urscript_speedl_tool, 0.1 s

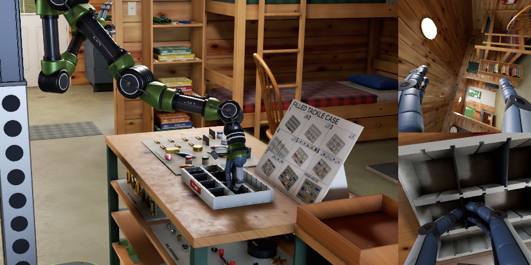R 123 679 1851, -3 99 10, -30 -10 95, 2, tips 0 -10 145, 12 8 147, -12 10 146. L -421 239 2961, 35 -29 89, 10 96 27, 126, tips 0 75 145, 12 -74 147, -12 -74 147. Base. Camera 718, 0 26 97, 100 -1 0

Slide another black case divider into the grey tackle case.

speedl(in_tool([0.001, 0.004, -0.070, 0.00, 0.00, 0.00]), a=5) # right
rq_move(217) # right
set_thumb([0.000, -0.058, 0.000]) # right
set_index([0.000, 0.049, -0.001]) # right
set_middle([0.000, 0.044, 0.004]) # right
speedl(in_tool([0.000, 0.000, 0.000, 0.00, 0.00, 0.00]), a=5) # left
rq_move(0) # left
set_thumb([0.000, 0.000, 0.000]) # left
set_index([0.000, 0.000, 0.000]) # left
set_middle([0.000, 0.000, 0.000]) # left
set_base([0.000, 0.000, 0.00])
